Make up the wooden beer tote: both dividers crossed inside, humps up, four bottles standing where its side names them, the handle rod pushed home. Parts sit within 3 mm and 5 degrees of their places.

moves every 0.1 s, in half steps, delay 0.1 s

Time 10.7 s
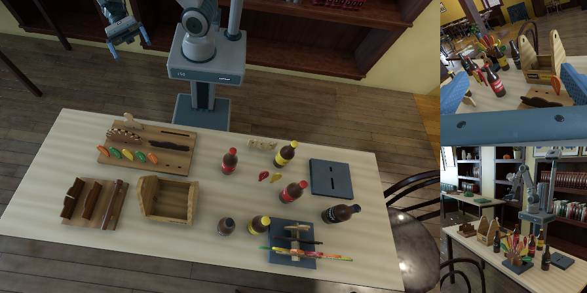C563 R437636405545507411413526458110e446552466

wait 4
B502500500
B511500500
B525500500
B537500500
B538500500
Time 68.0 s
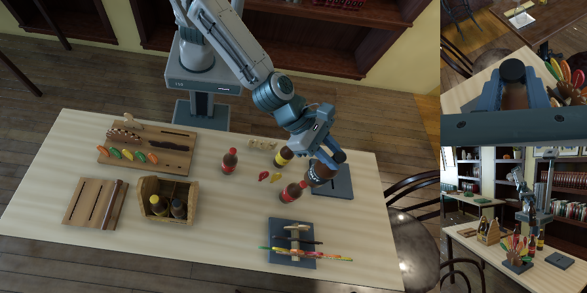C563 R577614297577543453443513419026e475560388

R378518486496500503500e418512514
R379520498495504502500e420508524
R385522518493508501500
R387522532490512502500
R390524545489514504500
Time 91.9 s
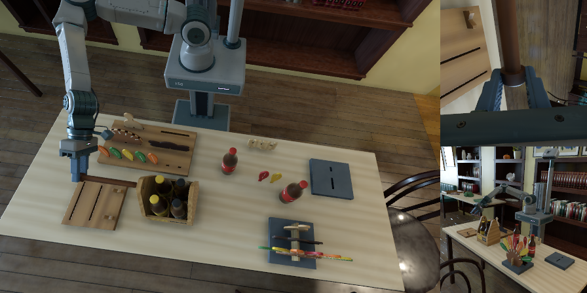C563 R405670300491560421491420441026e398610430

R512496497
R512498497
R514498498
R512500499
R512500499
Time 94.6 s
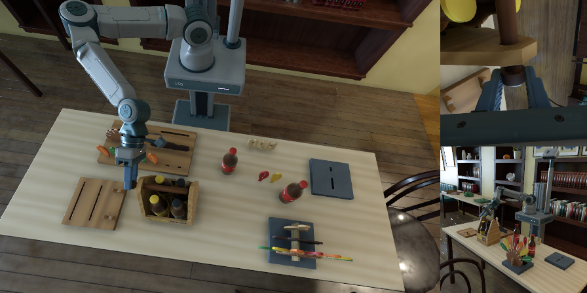C563 R445670296490560421491420440026e401617412

R514498498
R517498497
R517498497
R517498497
R517498497
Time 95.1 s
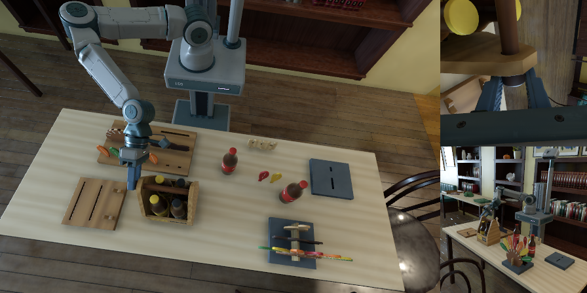C563 R448670295490560421491420440026e402617410

R514498498
R500500500500500500500
R500500500
hold
hold
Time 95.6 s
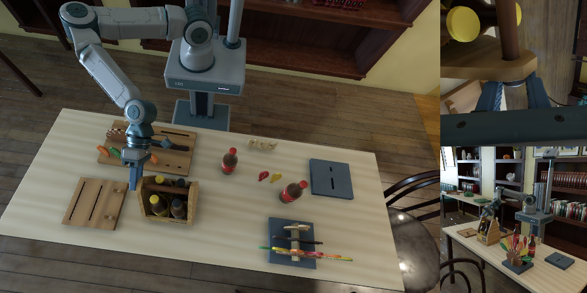C563 R449670295490560421491420440026e403617409

hold
hold
R503500499498498499518
hold
hold
R500500500
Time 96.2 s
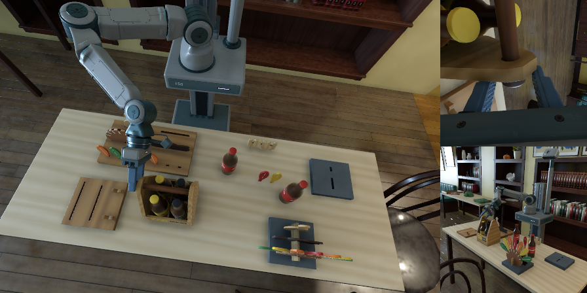C563 R449670295491560420491420441044e402617410

hold
R490488515
R477474538500500500540
R462456561500500500540e485458577
R453448575500500500540e484456599
R452448577500500500526e490454604
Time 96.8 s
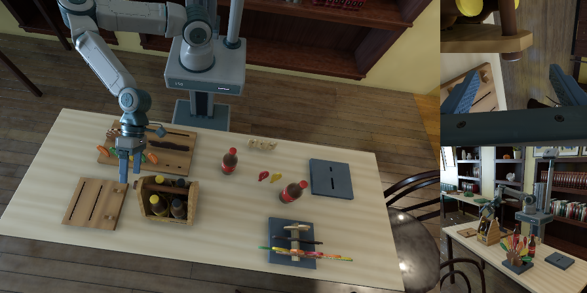C563 R442663306490560420491420441105e400610423

R458452569e499454595
R473468547e505464564
R488486521e504482529
Re500498504
hold
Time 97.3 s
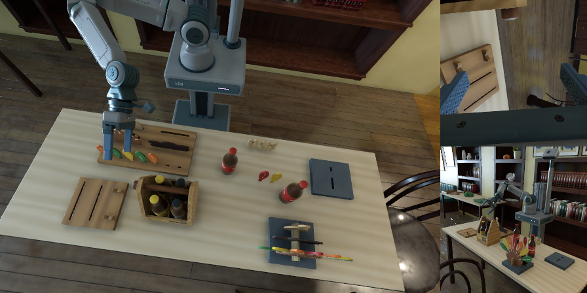C563 R436656316491560420491420441110e400603437

hold
hold
hold
hold
hold
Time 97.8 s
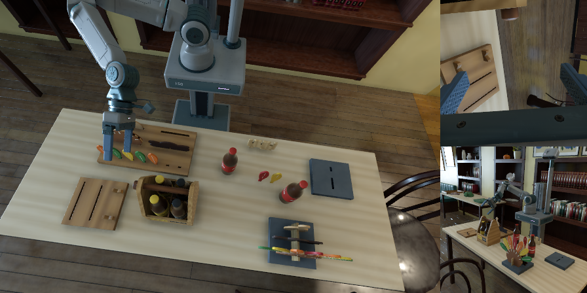C563 R436656316491560420491420441110e400604437

hold
hold
hold
hold
hold
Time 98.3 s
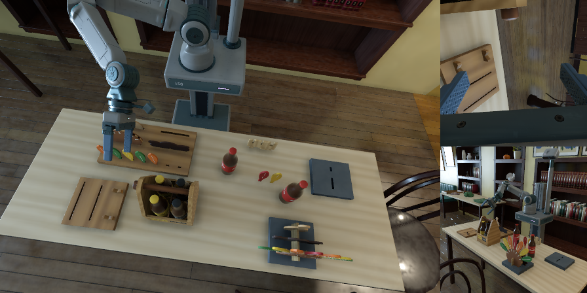C563 R436656316491560420491420441110e400604437

done
